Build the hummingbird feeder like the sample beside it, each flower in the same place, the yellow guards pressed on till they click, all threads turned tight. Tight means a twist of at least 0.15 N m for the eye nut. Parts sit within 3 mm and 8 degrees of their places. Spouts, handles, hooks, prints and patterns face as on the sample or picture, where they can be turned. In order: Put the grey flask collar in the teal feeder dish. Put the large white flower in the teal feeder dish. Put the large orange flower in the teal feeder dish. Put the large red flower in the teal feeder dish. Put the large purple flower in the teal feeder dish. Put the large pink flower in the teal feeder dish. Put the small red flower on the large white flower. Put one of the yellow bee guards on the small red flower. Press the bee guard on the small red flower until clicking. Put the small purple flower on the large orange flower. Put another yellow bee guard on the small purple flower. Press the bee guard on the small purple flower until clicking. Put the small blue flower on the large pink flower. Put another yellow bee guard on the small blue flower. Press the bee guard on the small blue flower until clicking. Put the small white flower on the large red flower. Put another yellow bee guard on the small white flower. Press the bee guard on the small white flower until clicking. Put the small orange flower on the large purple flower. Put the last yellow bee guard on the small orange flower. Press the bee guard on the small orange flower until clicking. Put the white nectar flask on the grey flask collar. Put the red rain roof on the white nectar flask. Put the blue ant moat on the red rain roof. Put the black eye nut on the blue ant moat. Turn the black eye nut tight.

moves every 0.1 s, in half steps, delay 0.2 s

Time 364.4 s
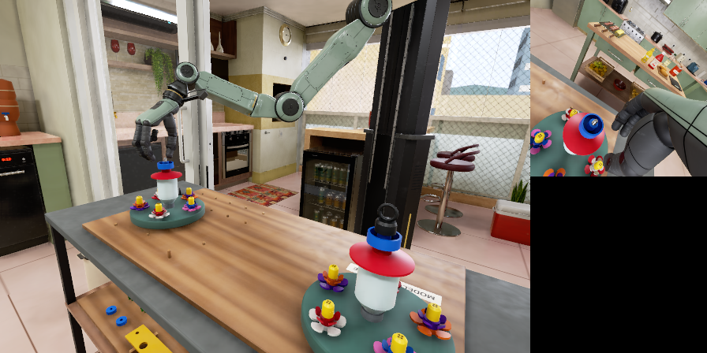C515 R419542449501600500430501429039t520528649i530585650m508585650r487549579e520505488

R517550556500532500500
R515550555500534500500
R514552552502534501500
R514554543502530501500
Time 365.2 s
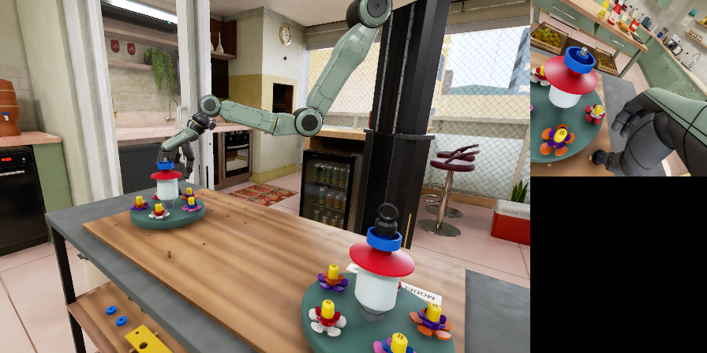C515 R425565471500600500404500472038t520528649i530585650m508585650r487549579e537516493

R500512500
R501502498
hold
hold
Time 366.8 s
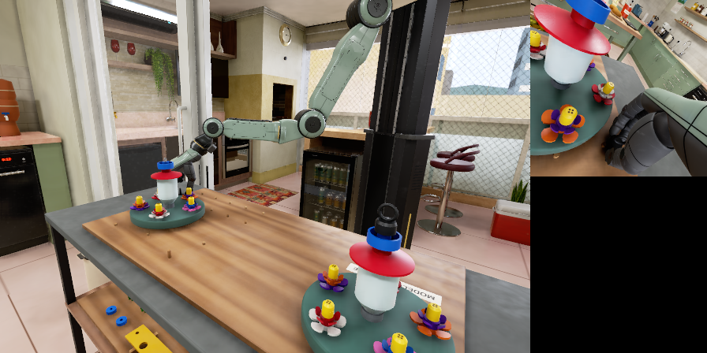C515 R425579471500600500403500476022t520534649i531574650m508574650r487549579e538516493

R500496500t501513497r500500496
R500478500500498500500r500500497
R500456500500496500500m499493498r500500497
R500434500500492500500r500501497
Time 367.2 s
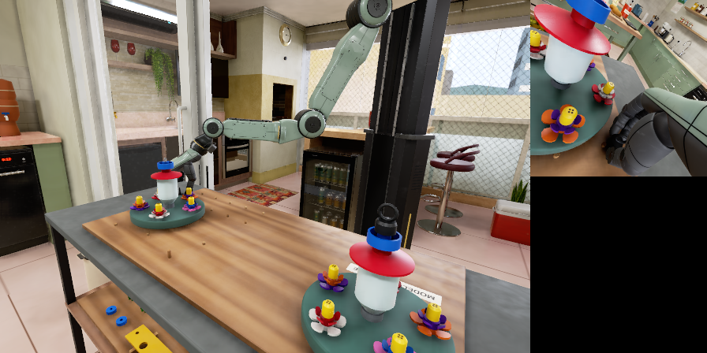C515 R425579471500600500403500476019t520536648i531574650m508574650r487549575e538516493

R501418498500486500500
R501408494500484500500r500501497
R501404485500482500500
R500408469501482498500r500501497
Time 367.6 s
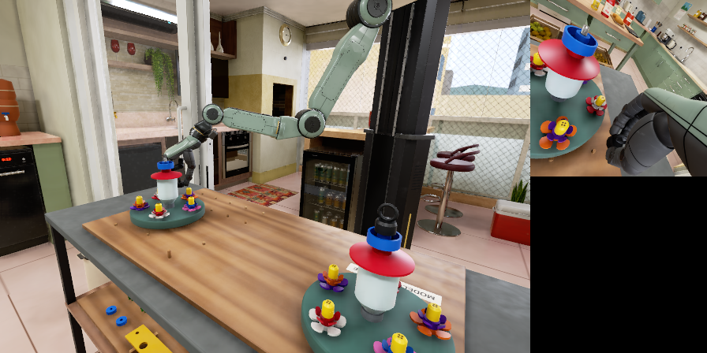C515 R425560470499600500406499467019t520536648i531574650m508574650r487550571e537516493

R502416452499482497500
R504428435499482497500
R506438422500482500500r500501499
R506448418500482500500
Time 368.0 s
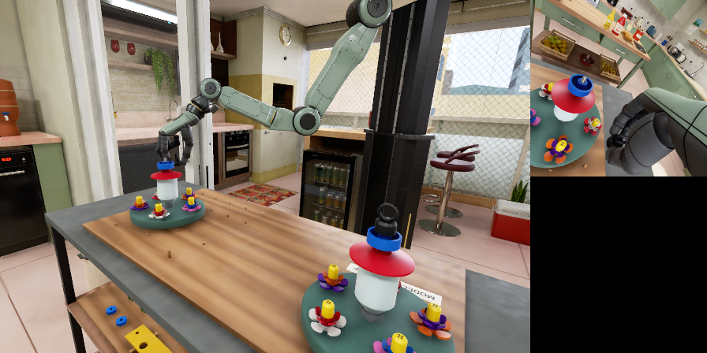C515 R426544462500600500410500456019t520536648i531574650m508574650r487551568e531513490

R505460420501484498500
R504468430498486499500
R503474441498488499500
R502484456500492500500
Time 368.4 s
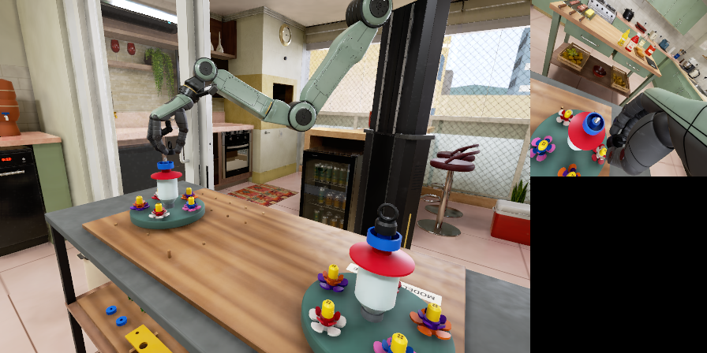C515 R427533445500600501417500445019t520536648i531574650m508574650r487551567e526509483

R502492470500494500500
R502498483
R501500494
hold
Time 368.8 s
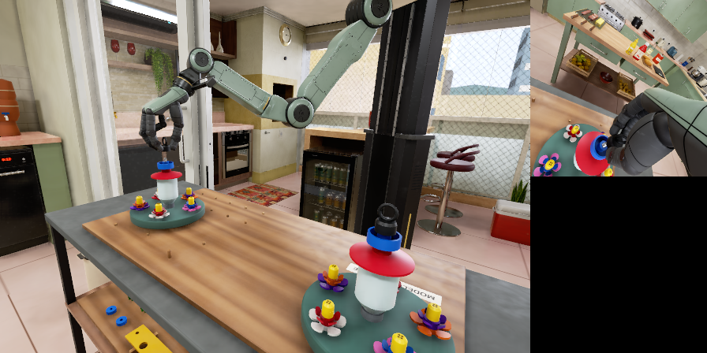C515 R428530436500600501420501440019t520536648i531574650m508574650r487551567e524507480

hold
hold
R500514500499496502500
R502528501499492502500
R502524501
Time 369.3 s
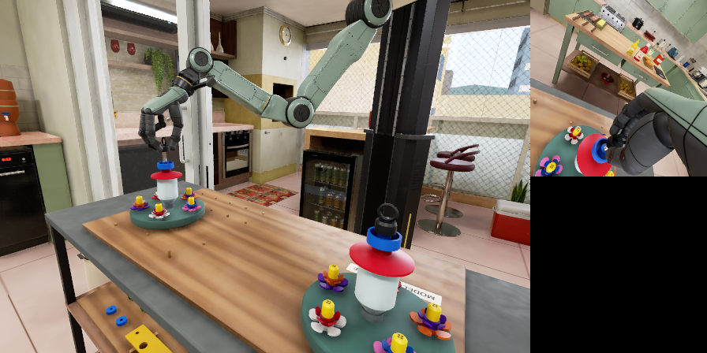C515 R428531435500600500420500439019t520536648i531574650m508574650r487551567e525507480

R498510499
R498504499
R503502499
hold
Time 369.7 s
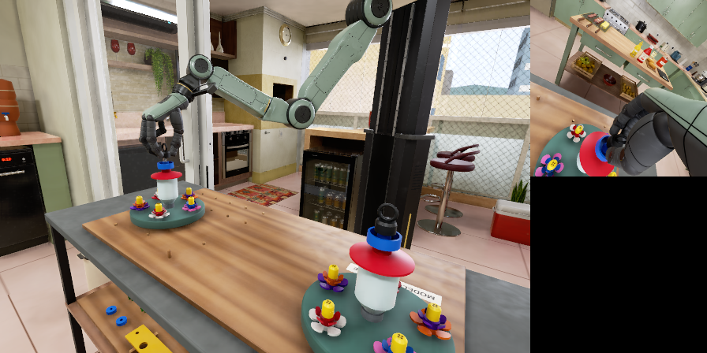C515 R428535435499600500422500437019t520536648i531574650m508574650r487551567e526508481

R503500504
hold
R498502504
R497502501
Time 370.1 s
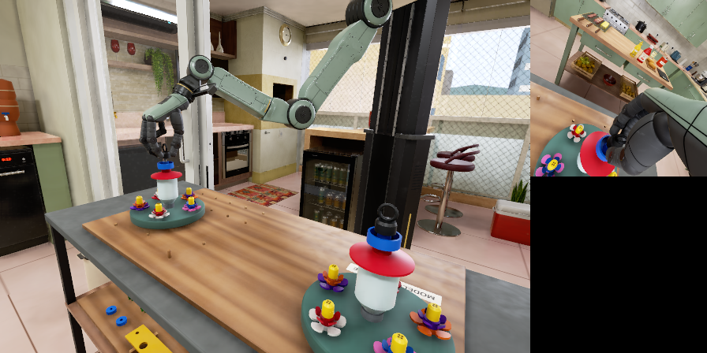C515 R428535436499600500422499437019t520536648i531574650m508574650r487551567e526508481

R496504498
R499510497
R501514498
hold
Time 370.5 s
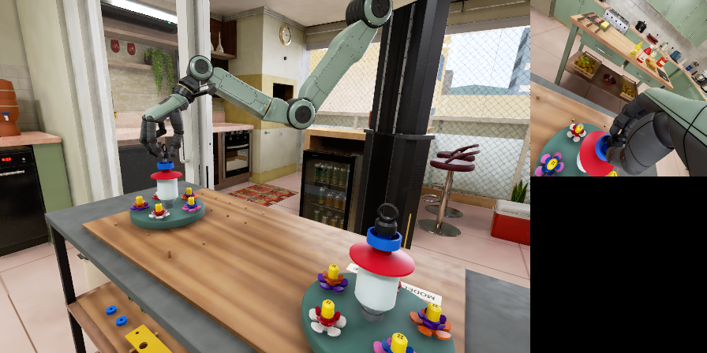C515 R427536436499600500422500437019t520536648i531573650m508574650r487551567e526508481

R502502501
hold
hold
R502502501499530497500
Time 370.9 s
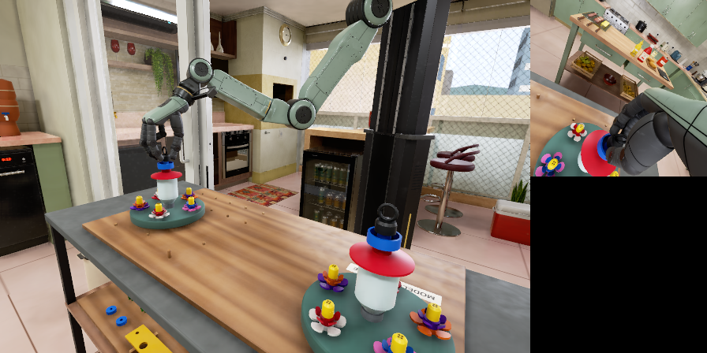C515 R428537435499600500422499437019t520536648i531574650m508574650r487551567e526508481

R502502501499560497500
R502502501500568500500
R502502501502570501500
R502502501502570501500
